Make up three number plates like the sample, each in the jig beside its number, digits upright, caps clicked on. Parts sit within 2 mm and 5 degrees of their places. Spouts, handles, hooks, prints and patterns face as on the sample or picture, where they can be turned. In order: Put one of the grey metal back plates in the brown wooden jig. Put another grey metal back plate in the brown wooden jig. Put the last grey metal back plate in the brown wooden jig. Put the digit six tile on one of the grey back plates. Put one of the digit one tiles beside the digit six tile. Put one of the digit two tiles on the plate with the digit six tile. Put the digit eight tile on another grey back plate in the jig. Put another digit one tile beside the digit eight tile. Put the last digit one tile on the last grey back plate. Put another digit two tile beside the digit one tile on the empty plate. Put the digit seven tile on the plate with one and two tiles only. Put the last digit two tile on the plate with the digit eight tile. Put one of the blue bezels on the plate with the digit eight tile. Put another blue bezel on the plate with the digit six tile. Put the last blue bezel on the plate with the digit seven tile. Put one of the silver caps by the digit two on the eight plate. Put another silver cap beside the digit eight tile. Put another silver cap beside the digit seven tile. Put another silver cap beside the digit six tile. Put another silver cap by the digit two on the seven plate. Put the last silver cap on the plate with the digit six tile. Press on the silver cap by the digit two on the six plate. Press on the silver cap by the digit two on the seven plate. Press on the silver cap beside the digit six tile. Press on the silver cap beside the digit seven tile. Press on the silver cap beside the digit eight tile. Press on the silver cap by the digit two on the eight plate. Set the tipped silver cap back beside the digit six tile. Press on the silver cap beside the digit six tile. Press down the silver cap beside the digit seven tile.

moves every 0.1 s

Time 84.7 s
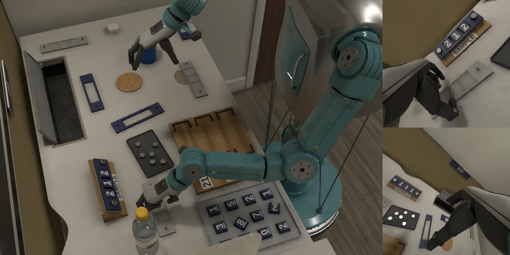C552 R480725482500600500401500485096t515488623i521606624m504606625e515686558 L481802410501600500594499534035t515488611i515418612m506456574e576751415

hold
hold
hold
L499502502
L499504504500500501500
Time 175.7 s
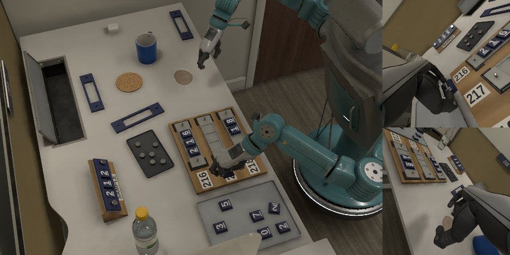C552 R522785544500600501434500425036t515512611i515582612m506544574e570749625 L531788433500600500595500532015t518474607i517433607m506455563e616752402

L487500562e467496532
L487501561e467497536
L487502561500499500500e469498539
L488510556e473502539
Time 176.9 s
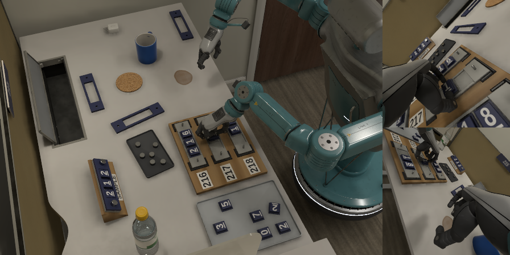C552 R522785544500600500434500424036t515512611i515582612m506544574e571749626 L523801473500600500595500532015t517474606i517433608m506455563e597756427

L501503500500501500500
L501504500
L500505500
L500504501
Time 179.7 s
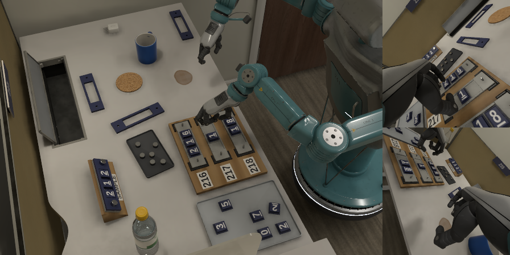C552 R523777544499600500434499424036t515512611i515582612m506544574e571748625 L524781474499600500595501532022t516479606i516427608m506456574e598751430

R500474500e501491493 L500475500e505492514
R500477500e502489494 L500478500e506490513
R500479500e502488494 L500479500e506488512
R500481500e502489494 L499481500e506488512
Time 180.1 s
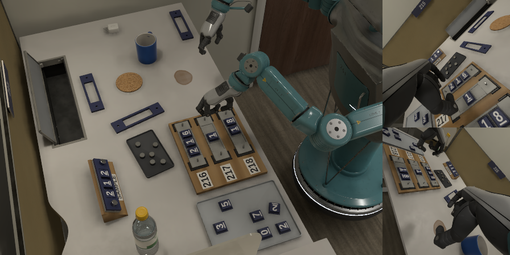C552 R523767544499600500434499425036t515512611i515582612m506544574e572743622 L524770474500600500595500531022t516479606i516427608m506456574e600746436

R499483499e502490493 L499483499e506490513
R499484500e502491492 L499483500e506491514
R499488500e503494492 L499488500e506493515
R498495500501500499500e501502492 Le504501513
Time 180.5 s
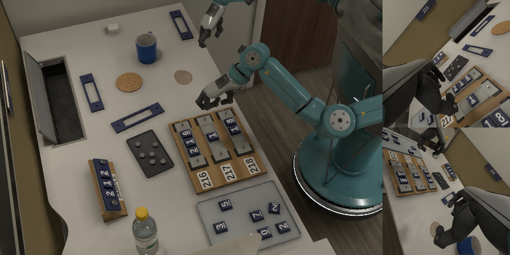C552 R522760544499600500434499424036t515512611i515582612m506544574e573740619 L524763474500600500595500532022t516479606i516427608m506456574e603742442

R499500499e499505494 L499501499
L499503499500500499500
hold
L501497501
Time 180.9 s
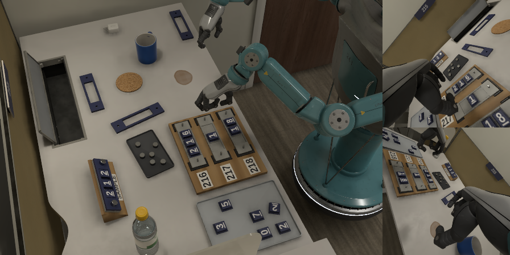C552 R522760544500600500434500424036t515512611i515582612m506544574e573741617 L523764473501600500595499532022t516479606i516427608m506456574e603743444

hold
B502500499
B506501498
B506502498
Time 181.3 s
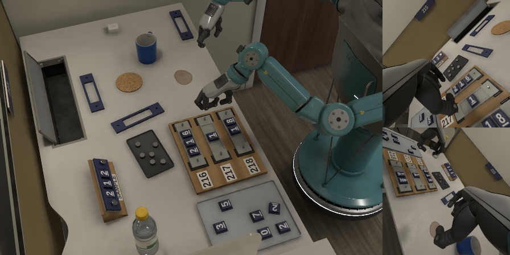C552 R521760544500600500434500425036t515512611i515582612m506544574e572741617 L522764474500600500595500531022t516479606i516427608m506456574e602743444

hold
hold
hold
hold
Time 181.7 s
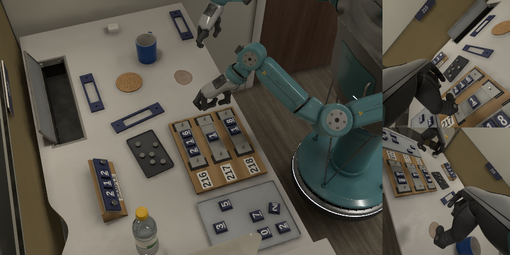C552 R521760543500600500434500425036t515512611i515582612m506544574e571741617 L522764473500600500595500531022t516479606i516427608m506456574e601743443

hold
hold
L506503493500496500500
L512507484500492500500
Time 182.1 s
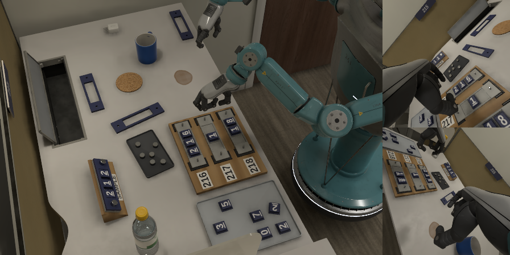C552 R521760544500600500434500425036t515512611i515582612m506544574e571741617 L522764472500600500594500533022t516479606i516427608m506456574e602744442

L520512472500487500500e511511475
L526515464500482500500e515505464
L531517459500479500500e519504461
L532518456500478499500e521509466
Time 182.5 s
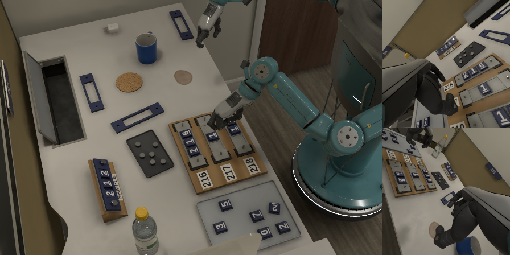C552 R521760543500600500434500425036t515512611i515582612m506544574e571741617 L533770458499600500583500555022t516479606i516427608m506456574e608747429

L533519456500478499500e522514472
L533519456500478499500e523516474
L533519456500478499500e524515476
L533519456500478499500e525512477
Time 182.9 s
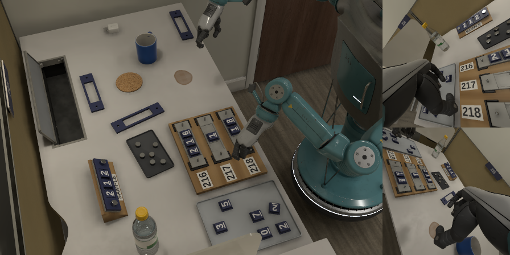C552 R521760543500600500434500425036t515512611i515582612m506544574e572741617 L547779439500600501561500579022t516479606i516427608m506456574e618754417

L532518456499478500500e526503474
L532519456499478500500e526493472
L532522457500478499500e527488472
L530525459500479499500e526489476
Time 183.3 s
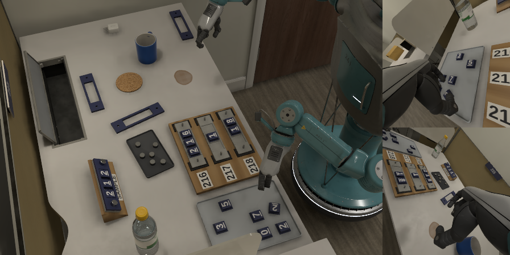C552 R521760543500600500434500425036t515512611i515582612m506544574e571741617 L559786422499600500537500593022t516479606i516427608m506456574e630753405

L524531468500484500500e522498485
L516534478500489500500
L508529489500494500500
L503521496
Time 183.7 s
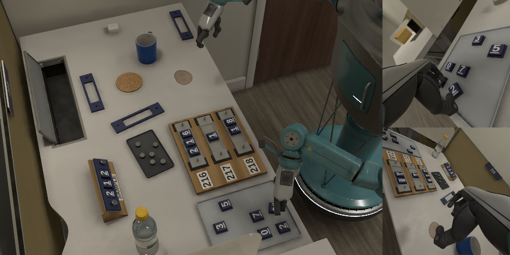C552 R521760543500600500434500425036t515512611i515582612m506544574e572741617 L568800410500600500515500599022t516479606i516427608m506456574e637754401

L500510500
L500503500
hold
L500500500
hold
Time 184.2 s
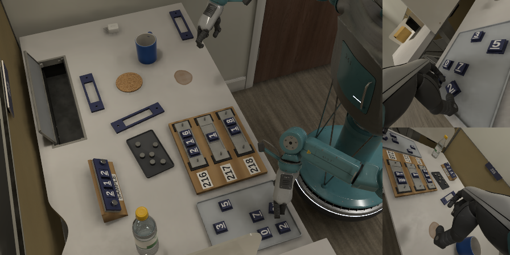C552 R521760543500600500434500425036t515512611i515582612m506544574e572741617 L568803410500600500515500599022t516479606i516427608m506456574e638756401

L499503500500501499500
L498506499
L499508499
L499508500
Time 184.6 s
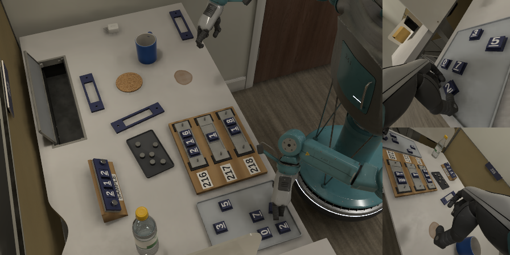C552 R521760543500600500434500425036t515512611i515582612m506544574e572741617 L568806409501600500516500599022t516479606i516427608m506456574e637756402

L499507500
L500505500
hold
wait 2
Lt501495500i501505500
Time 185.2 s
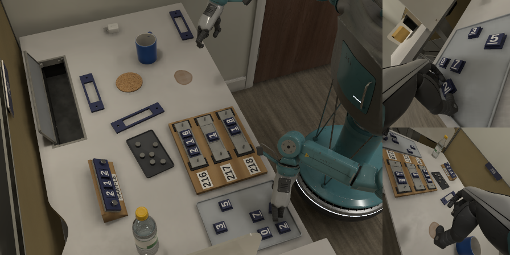C552 R521760543500600500434500425036t515512611i515582612m506544574e572741617 L568807409501600500516500599022t516479606i516427608m506456574e638757402

hold
Li501505500
Li500505500
Lt500502500i500501500
Lt500500499i501503498m500500499
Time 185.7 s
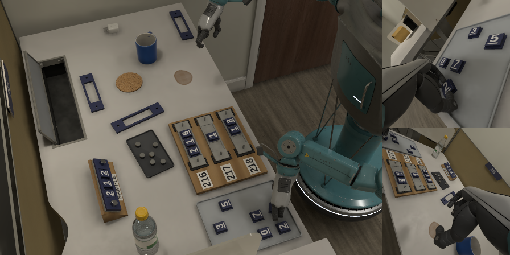C552 R521760543500600500434500425036t515512611i515582612m506544574e572741617 L568807409501600500516500599016t517475607i517433608m506456574e638757402

Lt500496498i501505497m500500497
Lt500494498i501506497
Lt500493498i500507498m500500497
Li501507498m500500497
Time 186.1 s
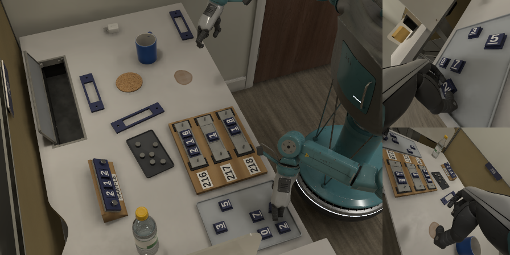C552 R521760543500600500434500425036t515512611i515582612m506544574e572741617 L568807409501600500516500599015t517475606i517434607m506456571e638757402

Lm500500497
Li501508497m500500497
L500497500
L500490500m500500497
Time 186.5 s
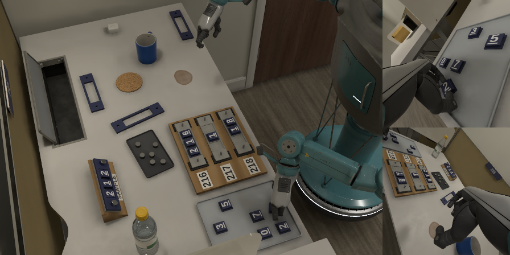C552 R521760543500600500434500425036t515512611i515582612m506544574e572741617 L568807409501600500516500599014t517474606i517433608m507456567e638757402

L498478502500501500500
L495466505500503500500
L489461515500508500500m500500497e488482500
L480465528500516500500
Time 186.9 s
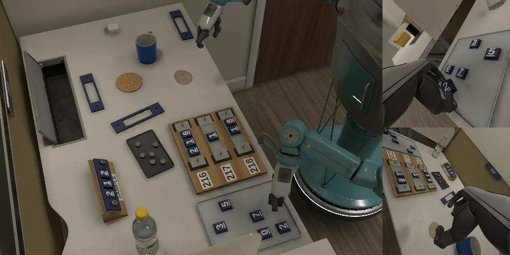C552 R521760543500600500434500425036t515512611i515582612m506544574e571741617 L566794412500600500522500598014t517474607i517433608m507456565e635752401

L471476538500521500500
L467489544500524500500
L465498546500526500500
L465500546500526500500e477496520
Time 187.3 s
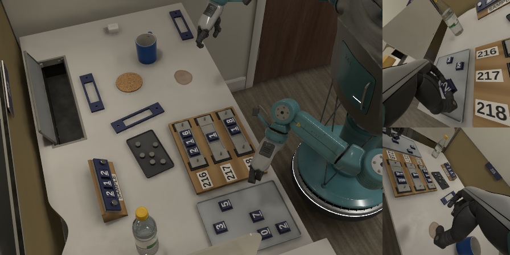C552 R521760543500600500434500425036t515512611i515582612m506544574e571741617 L552788430501600500553500585014t517474607i517433608m507456563e624750408

L465500546500526501500e477495521
L465500546501526501500e478496523
L465502546501526500500e479498525
L465504546501526500500e479499527
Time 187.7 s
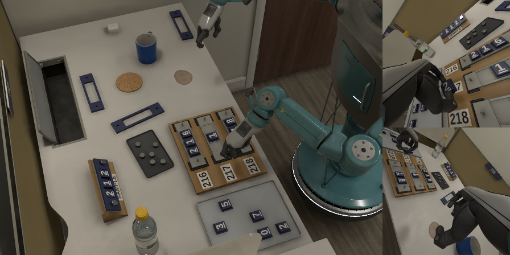C552 R521760543500600500434500425036t515512611i515582612m506544574e571741617 L537788450501600500581499558014t517474607i517433608m507456563e615748419

L469512542501523501500e483503526
L475524532500518501500e489509522
L484529520500512501500e494512516
L493526509
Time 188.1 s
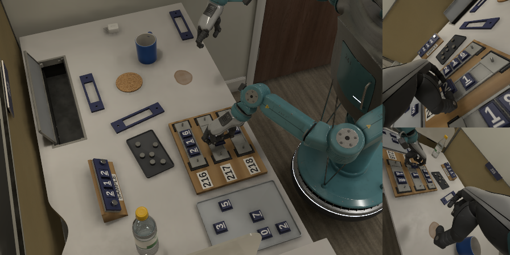C552 R521760543500600500434500425036t515512611i515582612m506544574e571741617 L527796464501600499594500534014t517474607i517433608m507456563e609750429

L499517502
L500507500
L500502499
hold
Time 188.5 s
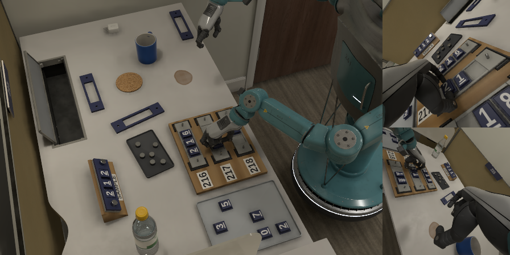C552 R521760543500600500434500425036t515512611i515582612m506544574e571741617 L526800465500600500594500533014t517474607i517433608m507456563e609752429

hold
L500502500500501500500
L500504500
L500505500500501500500
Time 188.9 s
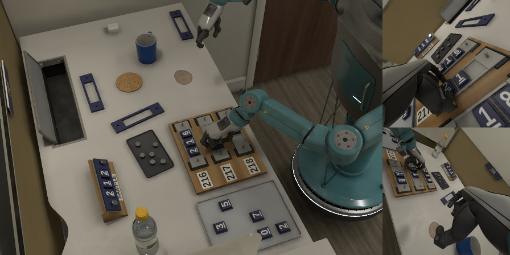C552 R521760543500600500434500425036t515512611i515582612m506544574e571741617 L526801465500600500595500533014t517474607i517433608m507456563e609753429

L500505500
L500504500
L500503500
L500502500
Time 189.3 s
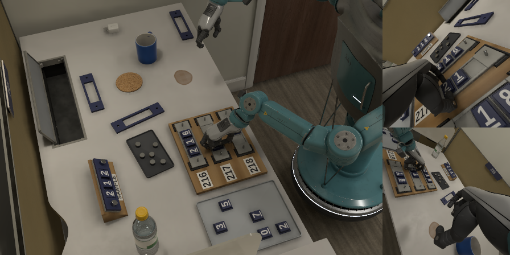C552 R521760543500600500434500425036t515512611i515582612m506544574e571741617 L526803465500600500595500532014t517474606i517433608m507456563e610754429

hold
hold
L500501500t500497499i501504499
L500500500t500500501i500501500
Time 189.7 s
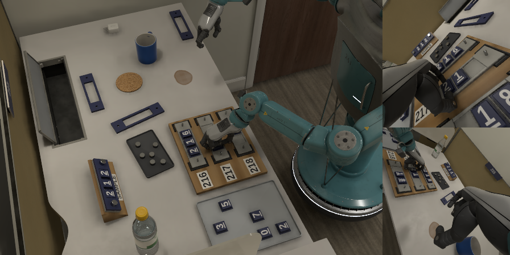C552 R521760543500600500434500425036t515512611i515582612m506544574e571741617 L526803465500600500595500532014t517474606i517433608m507456563e610754429

Lt500501500i500499500
Lt500502500i500498500
L500499500t500503500i500497499
L500497500t500504501i500497500
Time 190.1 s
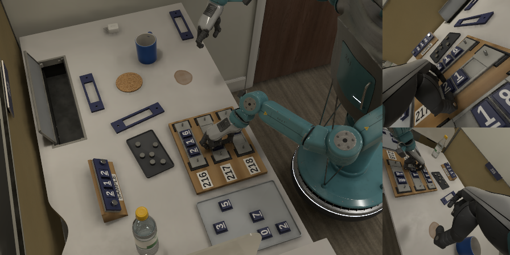C552 R521760543500600500434500425036t515512611i515582612m506544574e571741617 L526803465500600500595500532018t517476607i517431608m507456563e610754429

L500491500t499503500i499496500m500500501
L501484498m500501506
L506476486m500501508
L512473472m500500508
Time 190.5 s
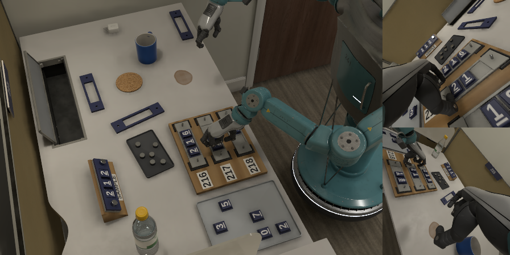C552 R521760544500600500434500425036t515512611i515582612m506544574e571741617 L528795461500600500595500532021t516479606i516427608m507457569e610751426

L518480458m500500506e521489464
L522491449e529493460
L524498445m500500502e535497461
L525500444e537498464
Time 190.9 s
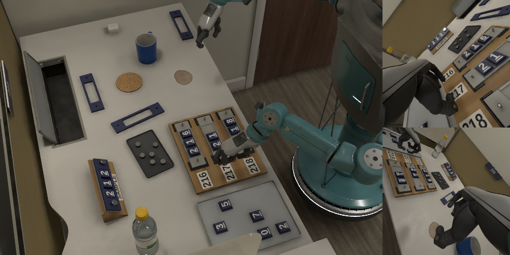C552 R521760543500600500434500425036t515512611i515582612m506544574e571741617 L537791439500600500595500532022t516479606i516427608m507457574e622748410

L525500444e538497468
L525500443e538496472
L524502444e538496476
L524506446e536497480
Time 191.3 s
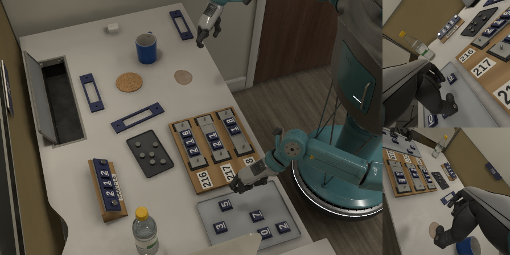C552 R521760543500600500434500425036t515512611i515582612m506544574e572741617 L548792415500600500595500532022t516479606i516427608m507457574e638747398

L520516454
L515526465
L508527481500501500500
L503521493
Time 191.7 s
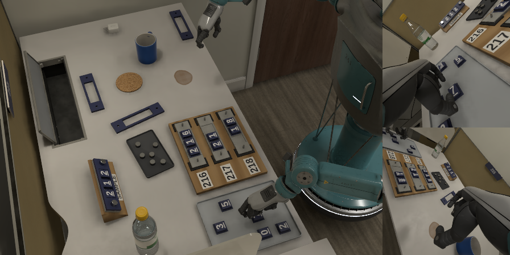C552 R521760543500600500434500425036t515512611i515582612m506544574e571741617 L553800403500600500595500531022t516479606i516427608m507457574e648748394

L500511500500500500500
L500504501
hold
hold
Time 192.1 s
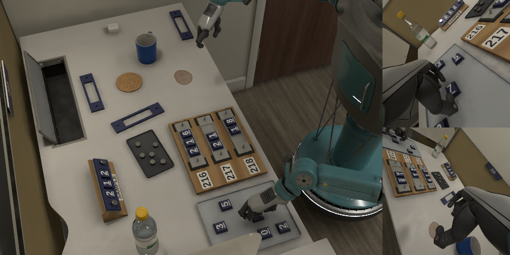C552 R521760543500600500434500425036t515512611i515582612m506544574e571741617 L553803403500600500595500531022t516479606i516427608m507457574e648750394

L500503500
L500506500
L500508501
L500508501
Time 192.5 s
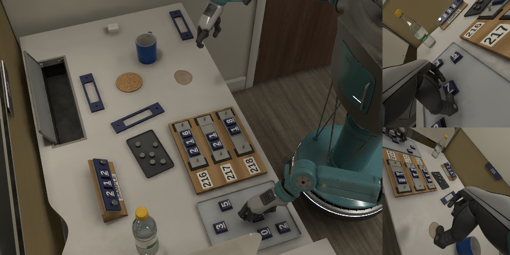C552 R521760543500600500434500425036t515512611i515582612m506544574e571741617 L554806403500600500595500531022t516479606i516427608m507457574e648751395

L500507500
L500505500
hold
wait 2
Lt501495500i501505500
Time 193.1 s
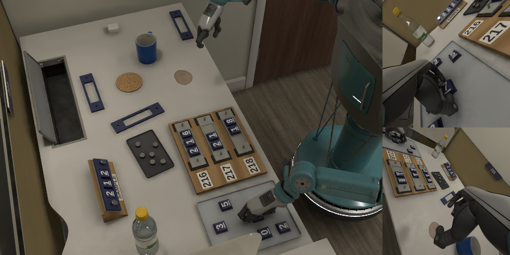C552 R521760543500600500434500425036t515512611i515582612m506544574e571741617 L553807403500600500595500531022t516479606i516427608m507457574e648751395

hold
Li501505500
Li500505500
Lt500503500i500501500
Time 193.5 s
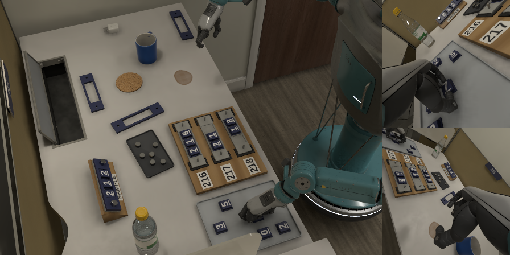C552 R521760543500600500434500425036t515512611i515582612m506544574e571741617 L553807403500600500595500531015t517475607i517433608m507457574e648751395

Lt500500499i500503498m500500499
Lt500496498i501505497m500500497
Lt500494498i501506497
Lm500500497
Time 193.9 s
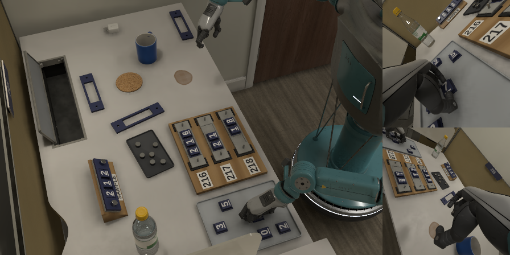C552 R521760543500600500434500425036t515512611i515582612m506544574e571741617 L554807403500600500595500531015t517475606i517434607m507457571e648751395

Lt500493498i501507498m500500497
Lm500500497
Lm500500497
L500496500
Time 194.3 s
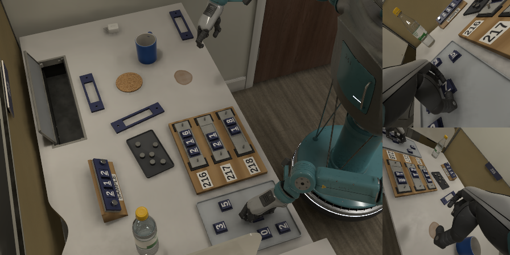C552 R521760543500600500434500425036t515512611i515582612m506544574e571741617 L554807403500600500595500531014t517474607i517433608m507457568e648751395

L500489500i501508497m500500497
L499477502
L497464507
L492460519m500499498e487485501
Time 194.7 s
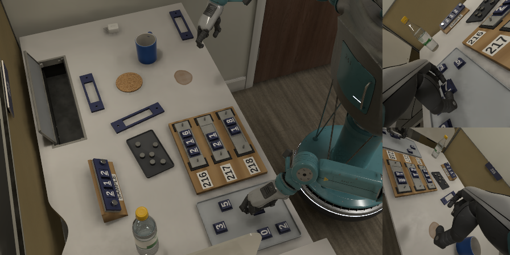C552 R521760543500600500434500425036t515512611i515582612m506544574e571741617 L553795405500600500595500532014t517474607i517433608m507457565e648748394

L485466536e475488508
L479479548500499499500e467495514
L477490553m500499498e463501520
L477498555e462504524
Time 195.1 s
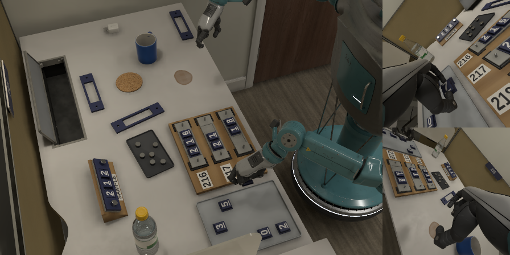C552 R521760543500600500434500425036t515512611i515582612m506544574e571741617 L544788425501600500595499532015t517474607i517433608m507455563e635746400

L476500556e462503528
L476501556e463502532
L476500555e464501535
L477500555e466500538
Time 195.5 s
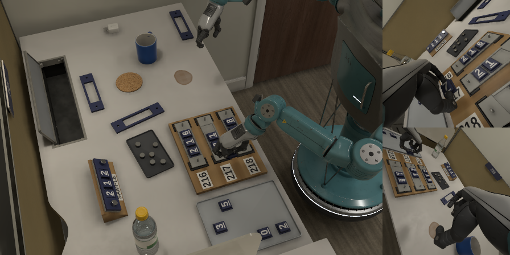C552 R521760543500600500434500425036t515512611i515582612m506544574e571741617 L534788449501600500595499532015t517474607i517434608m507455562e619747413

L476500556500500501500e467500542
L476501556e470499545
L477503555e473498549
L479510550e479501548
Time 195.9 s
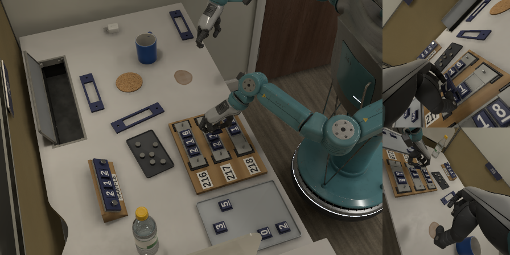C552 R521760543500600500434500425036t515512611i515582612m506544574e571741617 L524789473501600500595499532015t517474607i517434608m507455562e606746432

L483522541500499501500e486507542
L489530527
L495526511
L499517502
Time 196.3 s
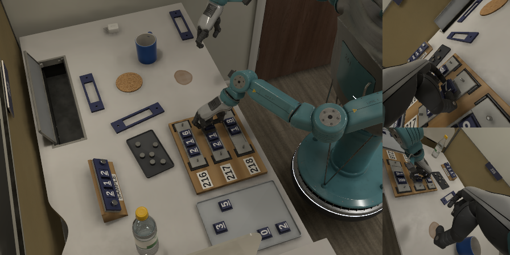C552 R521760543500600500434500425036t515512611i515582612m506544574e571741617 L520799482500600500594500533015t517474607i517434608m507455562e602750446

hold
L500502500
hold
hold
L501502500500501500500
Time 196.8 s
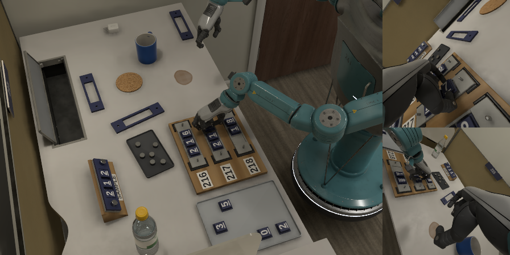C552 R521760543500600500434500425036t515512611i515582612m506544574e571741617 L520800482500600500594500533015t517474607i517434608m507455562e602751446

L502504501500502500500
L501505501
L500505500
L500504500
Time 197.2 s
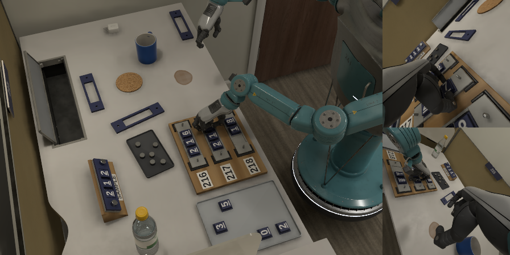C552 R521760543500600500434500425036t515512611i515582612m506544574e571741617 L520803483500600500595500532015t517474607i517433608m507455562e603752446

L500503500
L500502500
hold
hold
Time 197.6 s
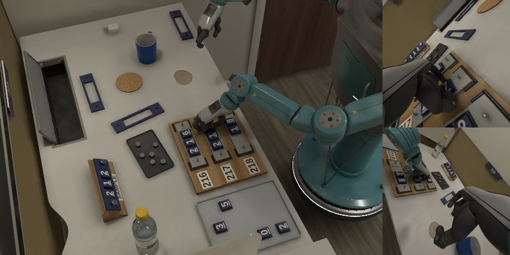C552 R521760543500600500434500425036t515512611i515582612m506544574e571741617 L520803483500600500595500532015t517474606i517433608m507455562e603752446

L500501500t500497499i501504499
L500500500t500500501i500501500
Lt500501500i500499500
Lt500502500i500498500
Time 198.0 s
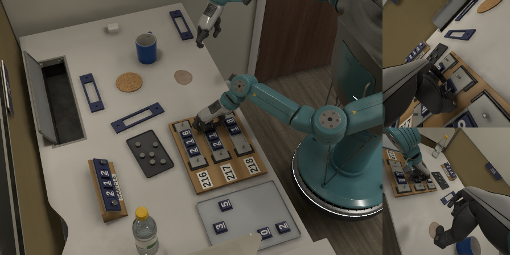C552 R521760543500600500434500425036t515512611i515582612m506544574e571741617 L520803483500600500595500532016t517474607i517433609m507455562e603752446

L500499500t500503500i500498500
L500497500t500504500i500497500
L500491500i499496500
L501485498i499497499m500501504
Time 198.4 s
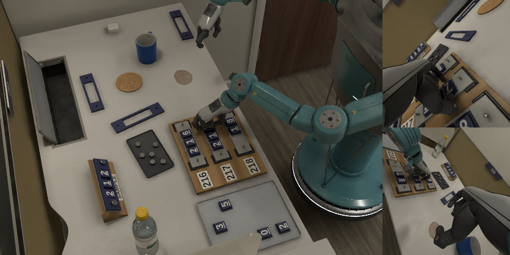C552 R521760543500600500434500425036t515512611i515582612m506544574e571741617 L520800483500600500595500532022t517479607i517428609m507455562e603751446

L507477488m500502507
L514473476m500501508
L521480463m500501507e514492457
L527490454m500500505
